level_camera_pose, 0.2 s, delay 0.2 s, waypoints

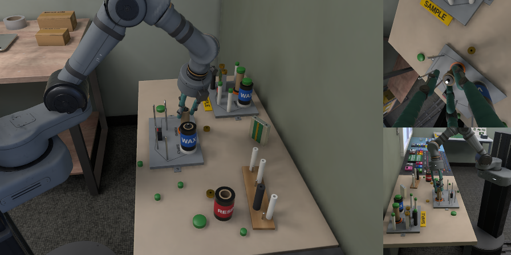R -24 614 870, -20 92 32, 98 22 -1, 41. Base. Camera 718, 0 62 78, 100 0 0
R494653468480592532598522499041 B500500500

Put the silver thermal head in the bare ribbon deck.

R494651468480592533598522499047 B499500500
